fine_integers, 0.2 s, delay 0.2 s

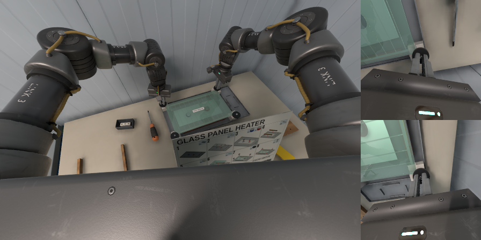R 659 -275 902, 0 0 -100, 94 35 0, 8. L 555 71 902, 0 0 -100, 17 99 0, 8. Base. Camera 116 -4 1454, 49 -3 -87, -6 -100 0
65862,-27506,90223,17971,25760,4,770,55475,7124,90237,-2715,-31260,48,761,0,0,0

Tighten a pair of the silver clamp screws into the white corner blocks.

65891,-27537,90207,25308,18604,-13,0,55495,7105,90316,-12599,-28722,34,9,-16,0,0
